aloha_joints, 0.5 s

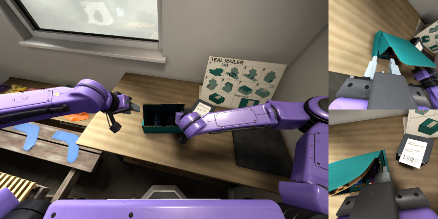R joints 101 42 69 133 -112 -95 133, 481 -97 136, 71 0 -70, -4 -100 -3, 2. L joints 139 62 51 136 -73 -60 93, 445 137 224, 44 -33 -84, -1 -93 36, 35. Torso joints 726. Base. Head 0 52. Camera 125 0 635, 62 0 -79, 0 -100 0
[2.425, 1.085, 0.897, 2.369, -1.278, -1.049, 1.622, 0.37, 1.755, 0.728, 1.203, 2.314, -1.949, -1.655, 2.314, 0.02, 0.726, 0.000, 0.000, 0.000, -0.001, 0.908]

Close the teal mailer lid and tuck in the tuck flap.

[2.341, 1.230, 0.952, 2.172, -0.691, -1.064, 1.200, 0.41, 1.756, 0.726, 1.205, 2.310, -1.940, -1.651, 2.308, 0.00, 0.726, 0.000, 0.000, 0.000, 0.000, 0.908]
